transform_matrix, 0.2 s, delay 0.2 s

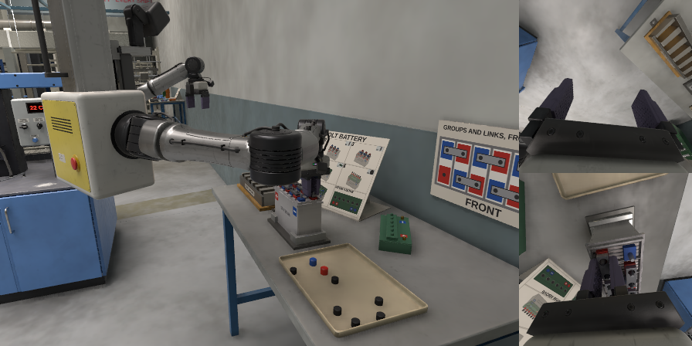R 394 -485 155, 0 0 -100, -87 49 0, 16. L 548 232 368, 0 0 -100, 0 -100 0, 94. Base. Camera -394 -1016 477, 70 66 -27, 68 -74 -3
right matrix: -0.489 -0.872 -0.004 0.394 -0.872 0.489 -0.003 -0.485 0.005 0.002 -1.000 0.155; gripper: 0.016
left matrix: 1.000 0.000 0.000 0.548 0.000 -1.000 0.000 0.232 0.000 0.000 -1.000 0.368; gripper: 0.094
base: 0.000 0.000 0.000

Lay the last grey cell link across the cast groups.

right matrix: -0.489 -0.872 -0.003 0.394 -0.872 0.489 -0.003 -0.485 0.004 0.001 -1.000 0.153; gripper: 0.031
